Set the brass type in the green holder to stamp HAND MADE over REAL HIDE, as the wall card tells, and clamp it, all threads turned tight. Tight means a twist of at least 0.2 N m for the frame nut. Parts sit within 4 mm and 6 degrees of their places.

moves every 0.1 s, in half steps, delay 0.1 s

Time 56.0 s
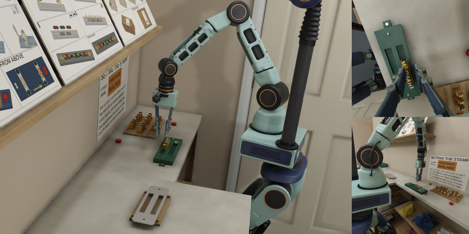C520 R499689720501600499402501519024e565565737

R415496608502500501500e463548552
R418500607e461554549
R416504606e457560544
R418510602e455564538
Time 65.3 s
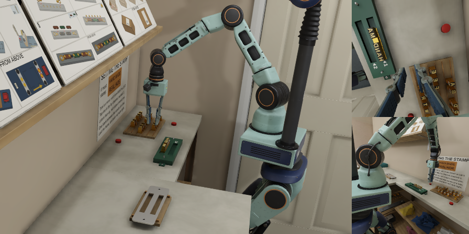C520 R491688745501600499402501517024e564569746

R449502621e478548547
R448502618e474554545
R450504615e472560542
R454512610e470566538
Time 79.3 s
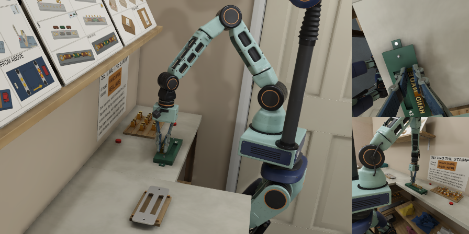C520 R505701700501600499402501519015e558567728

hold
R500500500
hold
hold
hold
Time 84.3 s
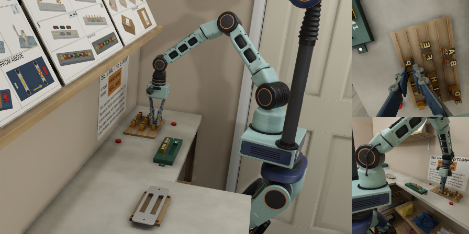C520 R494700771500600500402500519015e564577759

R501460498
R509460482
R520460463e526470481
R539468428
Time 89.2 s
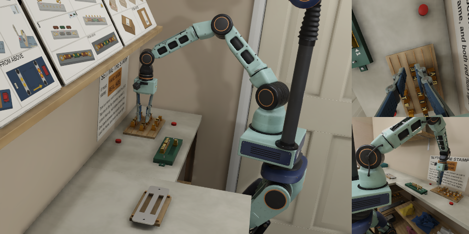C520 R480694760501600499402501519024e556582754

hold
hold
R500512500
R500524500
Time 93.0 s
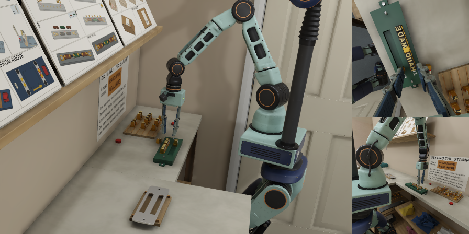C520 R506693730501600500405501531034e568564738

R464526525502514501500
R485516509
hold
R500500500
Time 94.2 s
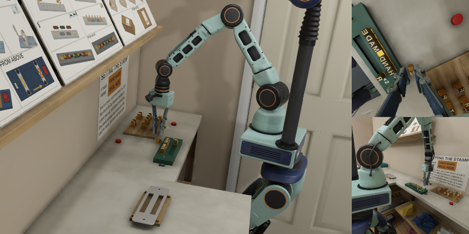C520 R499697734501600501408500540019e563567740

R502526501
R500522500
R498520499
R500520500
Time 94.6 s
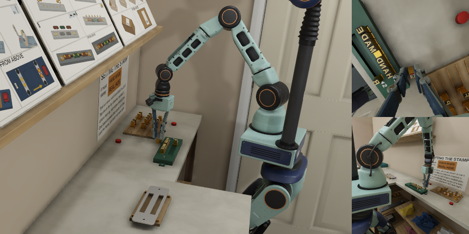C520 R499702734500600500408500539019e560570742

R500520500
R500518500
R500510500
hold
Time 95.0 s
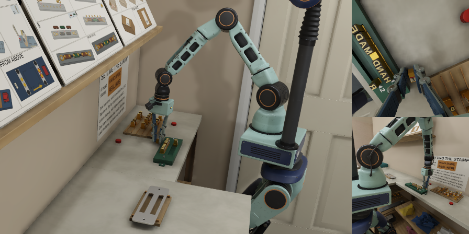C520 R499706734500600500408500539019e558572742

R500500500
R500500500500500500491
R500500500
hold
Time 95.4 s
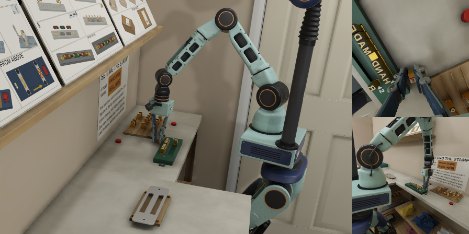C520 R499707734500600500408500539017e558572742

hold
hold
R500500500500500500496
R500500500500500500505
hold
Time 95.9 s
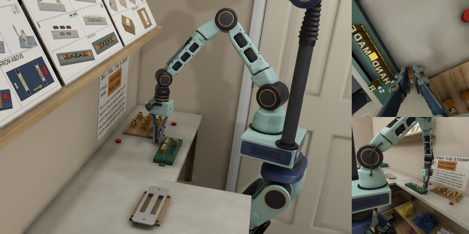C520 R499707734500600500408500539014e558572742

hold
R500490500
R498482499500498500500
R488480493500494500500
R475482487500488500500
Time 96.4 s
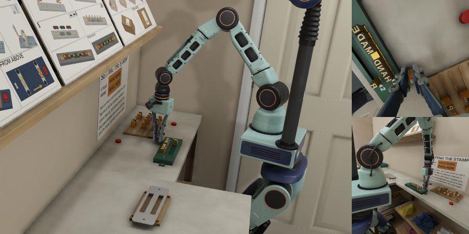C520 R499704734500600500407500538013e559571742

R460490478500478500500
R450500474500474500500
R461508479500480500500
R480512487499490502500
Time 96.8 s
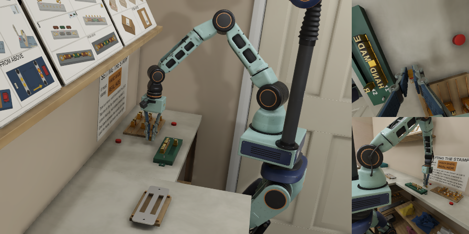C520 R489703729501600500402500522013e554575741

R493510496501496503500
hold
hold
hold
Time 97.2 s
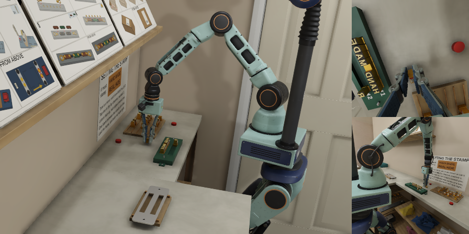C520 R488705729499600500402499520013e553576741

hold
R500502500
R500506500
R500510500
R500512500
R500512500
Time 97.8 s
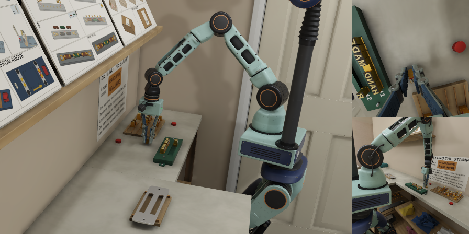C520 R488706729499600500402499520013e552576741

R500512500
R500500500
hold
hold
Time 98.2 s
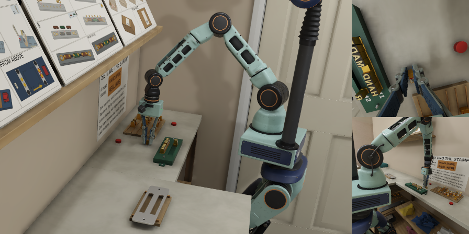C520 R488707729499600501402499520013e552577741

hold
hold
hold
R500500500500500500510
R500500500498500499508
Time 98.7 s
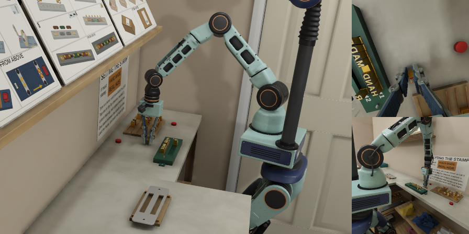C520 R488707729499600501402499520013e552577741

hold
hold
R500496500
R500484500
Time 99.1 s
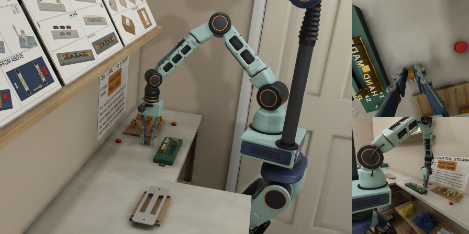C520 R488707729500600500402500520022e552577741

R501470503494500501522
R501464506471498506500e537492551
R504466509445498509500e554514606
R504474521430500511500
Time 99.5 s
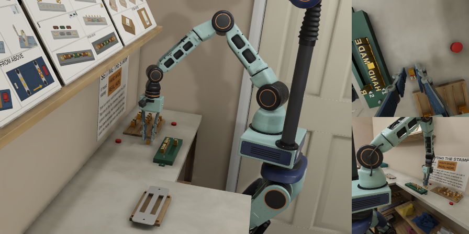C520 R489700729497599486402500520035e559576752

R503484525424500512500
R503492530425500515500
R503498530428500514500
R502506527443500512500
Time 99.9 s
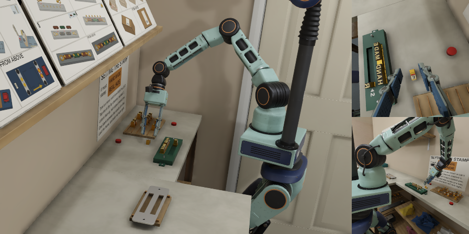C520 R490697734490582444402501519044e569591776

R501512517464500509500
R501510506483500504500
hold
hold
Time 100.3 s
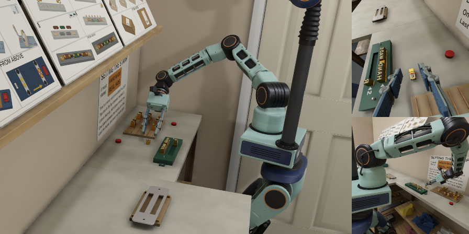C520 R490699738485562423402500519044e575609789

hold
R498514496499498494476
R497526493495494490500e473534498
R497530493e477536500
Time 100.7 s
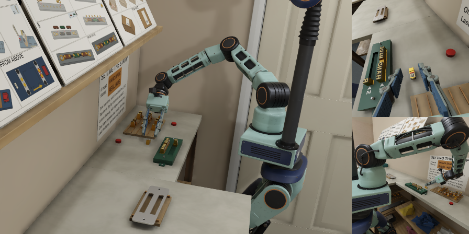C520 R490701737487561422402502518039e573610789

R499526497498498496500e487522499
R501520498e493516500
R500518500e496514502
R500512500
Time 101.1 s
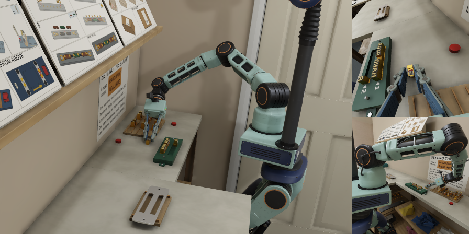C520 R490707737490560420401506516020e570617789

hold
hold
R500500500500500500490
hold
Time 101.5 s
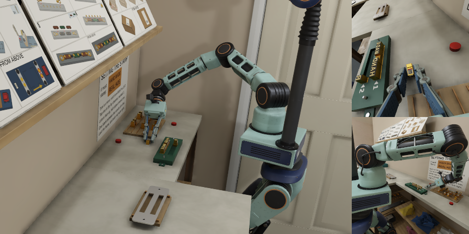C520 R490707737490560420401506516020e570618789

hold
hold
hold
R500498500500500500496
R500498500500500500504
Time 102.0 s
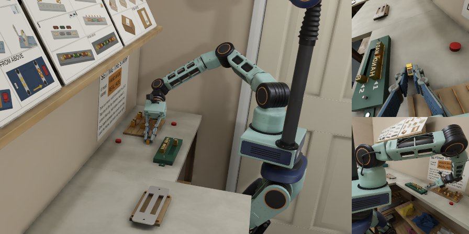C520 R490707737490560420401506516014e570618789

hold
hold
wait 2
R499492502
R500484500504500500500
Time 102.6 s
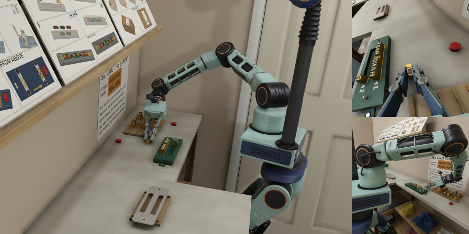C520 R490707737490560420401506516013e570618789

R501478494525498508500
R501478487547494515500
R503482483558492517500
R504490482561490516500
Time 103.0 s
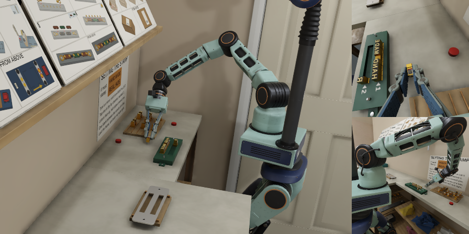C520 R490703735487576436401495514013e571604784

R504496482562490514500
R502498482561488512500e473394376
R502498482559488511500e468412361
R502498485559488508500e468426346
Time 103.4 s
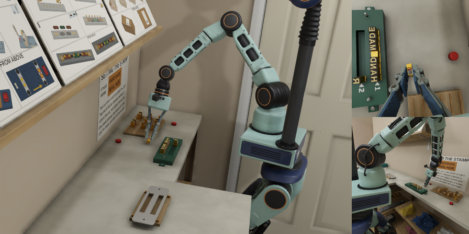C520 R490702731482595474402482500013e567578762

R502496485555490506500e471446348
R501498487549490504500
R501500487547490503500
R501500487548492502500
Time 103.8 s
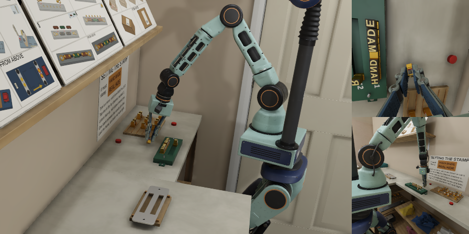C520 R491702728479597510403481484013e561566731

R502498485549492500500
R502500485552492499500
R502504485559490499500
R500508481559490499500
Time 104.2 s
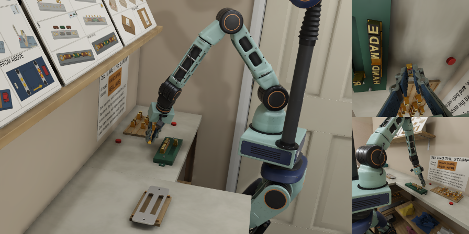C520 R492702724477585548405491470013e555569699

R501512484550494498500e462556416
R502512492532496498500
hold
R500500500
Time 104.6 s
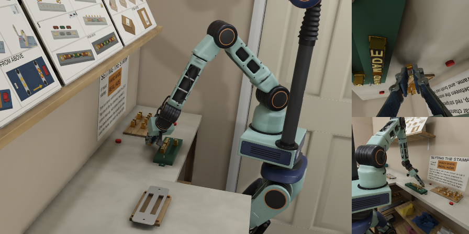C520 R492704721476571566406500465013e549577687

hold
hold
R500502500
R500506500
R500510500
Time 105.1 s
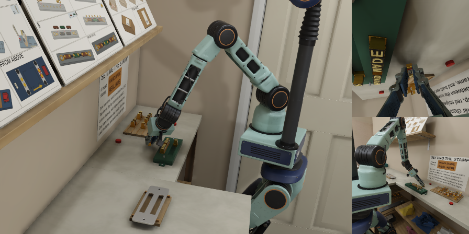C520 R492704721476571566406500465013e549577687

R500510500
R500510500
R500510500
R500500500
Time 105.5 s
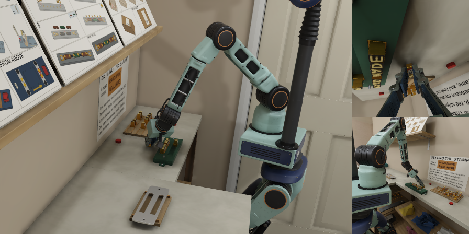C520 R492706721476571566406500465013e548579686

hold
hold
hold
hold
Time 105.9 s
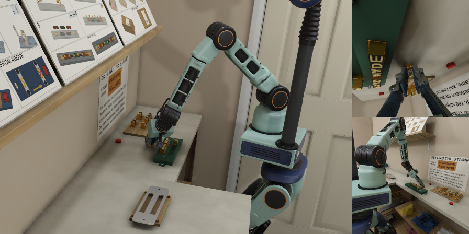C520 R492706721476571566406500465013e548578687

hold
R500500500500502500510
R500500500500502500509
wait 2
R500498500
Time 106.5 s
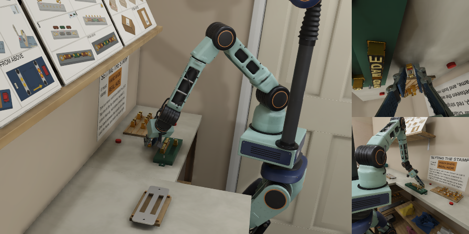C520 R492706721476571566406500466022e548579687

R500486500
R500476500
R500468500
R502466501
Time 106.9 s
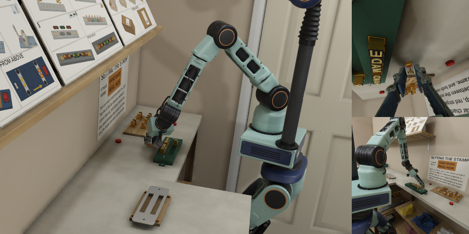C520 R492703721476571566406500466022e550577687

R500466500
R500470500499494494500
R496478502494476475500
R496486507488456455500
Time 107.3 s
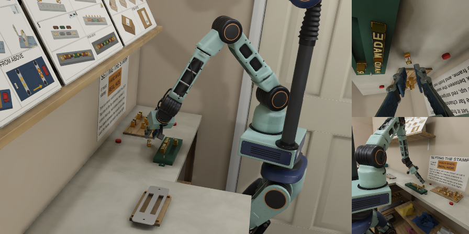C520 R492696721476572565407502464022e554572690

R494492510483446447500
R492496509479442450500
R492500509479438454500
R494502510478436459500
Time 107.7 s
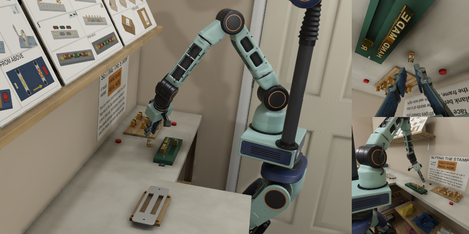C520 R490694723484588546436526428022e557566709

R494504510476434462500
R493504507474434465500
R493508507474432470500e495520593
R494510506474430474500e494528597
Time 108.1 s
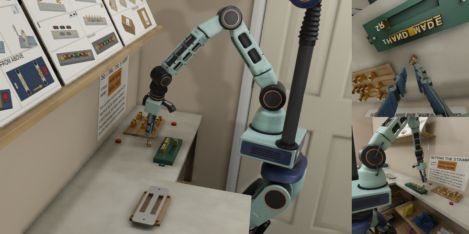C520 R489695725491596526478523405022e557567722

R497514505470432479500
R499514502472440485500
R499510502484464492500
R500504500
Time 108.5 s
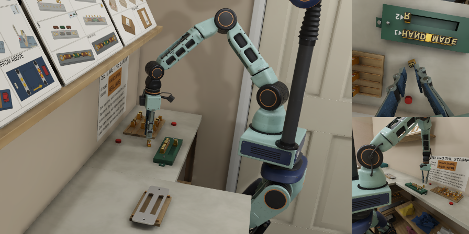C520 R488697726500600502528502404022e556573742

R501500498500498500500
hold
R500500500
R499504497
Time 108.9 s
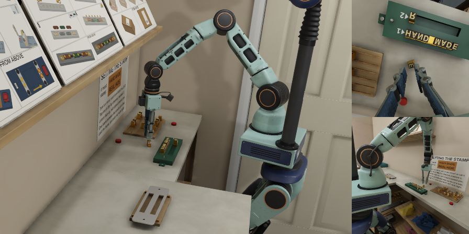C520 R488697726500600500534500406022e556575744

R499516494500498500500
R500526493498496499500
R499528494
R498524499500498500500
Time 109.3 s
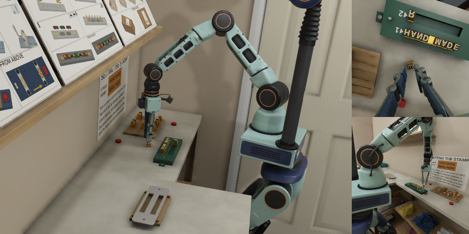C520 R488700725501600500535499406022e554576744

R500514500
hold
hold
R500500500500500500490
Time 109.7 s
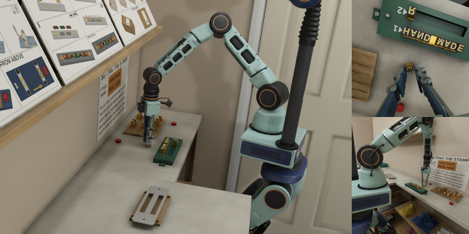C520 R488704725501600500536499407022e552578744

hold
hold
hold
hold
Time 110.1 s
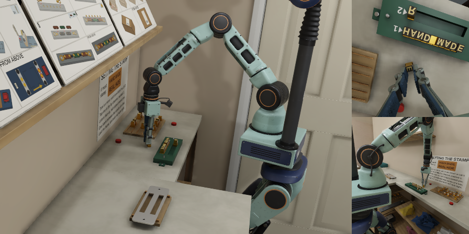C520 R488704725501600500536499407015e552578744

R500500500500500500496
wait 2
R500486500
R500472500
R500464500
R499464502
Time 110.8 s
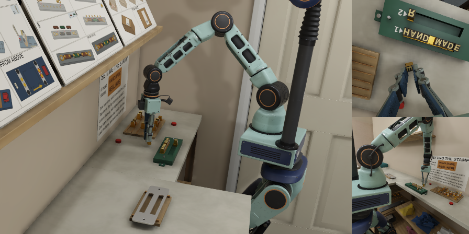C520 R488699724501600500536499407015e555575743

R500464500
R503464499500498500500
R515468498500488500500
R530474497500474500500
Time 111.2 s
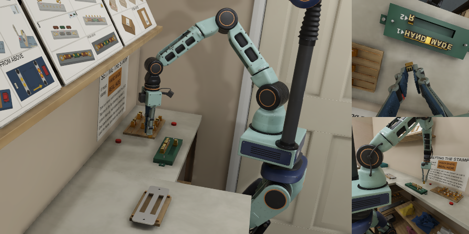C520 R489691724501600500540499408015e559572743

R548482494500454500500
R564488492501440498500e544476516
R568496492499434497500
R566500491499434497500
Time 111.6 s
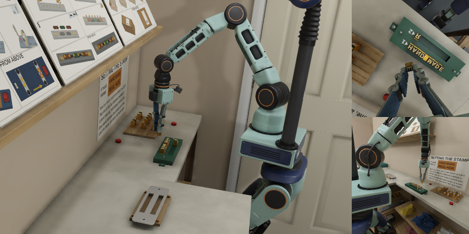C520 R502689723500600500573500432015e568566745

R569504491498432499500
R568510492498436499500
R553520495500448500500
R538528495501462498500
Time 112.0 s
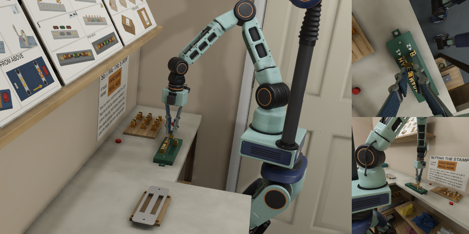C520 R515691721500600500596500472015e576563747

R519526495499480497500
R506522499
R500520500
R500516500
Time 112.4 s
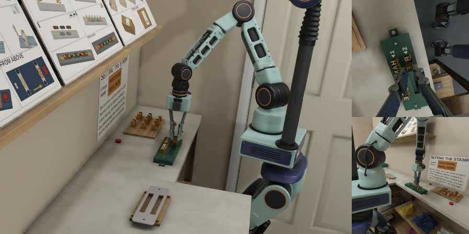C520 R518696720501600500598499480015e574565748

R500510500
hold
hold
hold
R499500502502498501500
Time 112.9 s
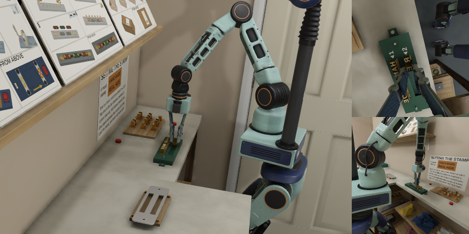C520 R518698720501600500598499480015e572566749

R500504504
R501506503
R500506500
R500504500
